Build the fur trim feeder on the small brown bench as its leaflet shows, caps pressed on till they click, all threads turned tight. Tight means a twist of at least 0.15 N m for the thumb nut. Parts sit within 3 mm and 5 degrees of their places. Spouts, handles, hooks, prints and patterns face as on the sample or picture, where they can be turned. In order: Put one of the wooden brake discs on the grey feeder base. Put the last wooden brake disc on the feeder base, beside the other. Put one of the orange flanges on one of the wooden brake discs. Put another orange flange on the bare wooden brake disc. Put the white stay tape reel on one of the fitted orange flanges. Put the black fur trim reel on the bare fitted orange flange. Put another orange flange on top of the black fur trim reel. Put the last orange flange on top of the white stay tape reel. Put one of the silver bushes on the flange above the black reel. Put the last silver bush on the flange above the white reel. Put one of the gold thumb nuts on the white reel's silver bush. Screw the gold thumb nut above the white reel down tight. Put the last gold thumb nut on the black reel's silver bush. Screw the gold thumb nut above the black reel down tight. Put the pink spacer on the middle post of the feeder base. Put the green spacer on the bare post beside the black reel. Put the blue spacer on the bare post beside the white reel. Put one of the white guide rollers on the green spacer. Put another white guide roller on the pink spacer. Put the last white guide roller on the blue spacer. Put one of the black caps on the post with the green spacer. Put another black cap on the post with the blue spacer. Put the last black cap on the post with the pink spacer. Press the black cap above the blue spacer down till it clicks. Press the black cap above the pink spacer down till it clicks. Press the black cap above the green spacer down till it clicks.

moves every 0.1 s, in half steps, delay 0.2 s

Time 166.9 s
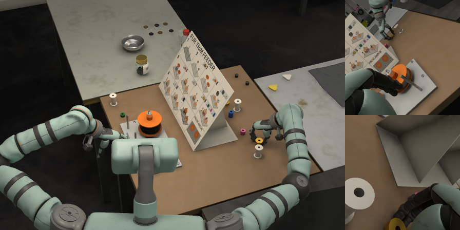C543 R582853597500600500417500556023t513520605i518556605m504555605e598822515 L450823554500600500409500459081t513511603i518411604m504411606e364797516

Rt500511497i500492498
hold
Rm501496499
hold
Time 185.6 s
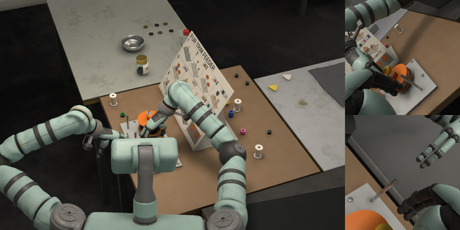C543 R485833580500600500410500457049t505508603i518569606m503569605e551815542 L450823555500600500409500459081t513511603i518411604m504411606e364797516

Rt505503501
Rt504506501
Rt503506500
R500496496t502506500
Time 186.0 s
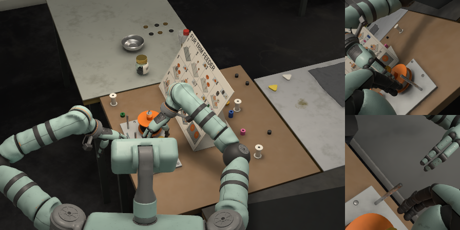C543 R487833578500600500410500457054t510503604i518569606m503569605e553815542 L450823554500600500409500459081t513511603i518411604m504411606e364797516

R502498486t502507500
R502498474t502507500
R497498472t503509500
R491498478t502509500
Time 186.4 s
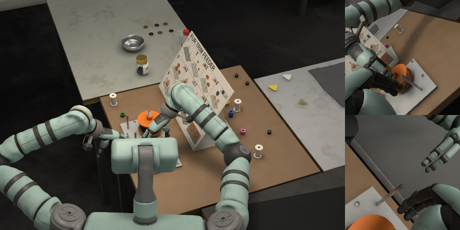C543 R487833576500600500410500457052t512505604i518569606m503569605e554816541 L450823555500600500409500459081t513511603i518411604m504411606e364797516

R484498486t501509500
R480498497t499506500
R480496510
R482498518t496501500
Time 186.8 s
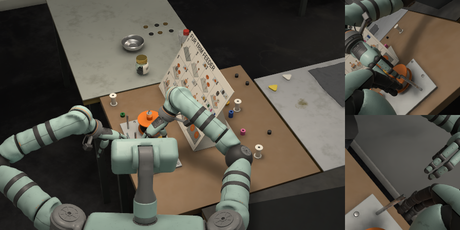C543 R484833573500600500410500457044t516513604i518569606m503569605e555817541 L450823554500600500409500459081t513511603i518411604m504411606e364797516

R490500523t493498500
R496500527t491494500
R507500526t491490500
R516502519t492487500
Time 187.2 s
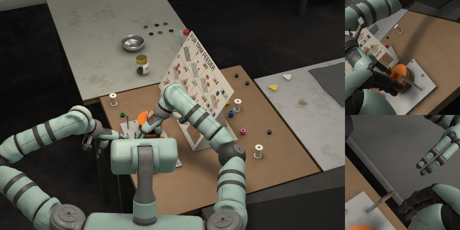C543 R480833576500600500410500457036t517521604i518569606m503569605e550815542 L449823554500600500409500459081t513511603i518411604m504411606e364797516

R523500509t496486500
R527498500t500487500
R531496491t502492500
R534496487t504495501
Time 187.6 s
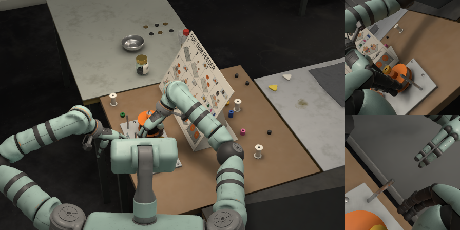C543 R483834580500600500410500457047t507509604i518569606m503569605e548814542 L450823555500600500409500459081t513511603i518411604m504411606e364797516

R522496491t504503501
Rt503505501
hold
R501498497t501503500
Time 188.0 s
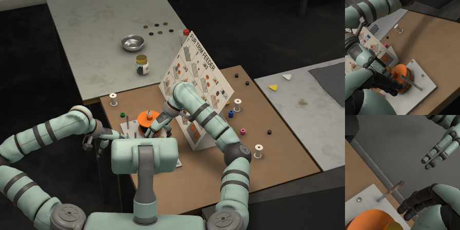C543 R488833579500600500410500457052t511505604i518569606m503569605e554815541 L450823554500600500409500459081t513511603i518411604m504411606e364797516

R502498495
R495498482
R489496470
R489496470
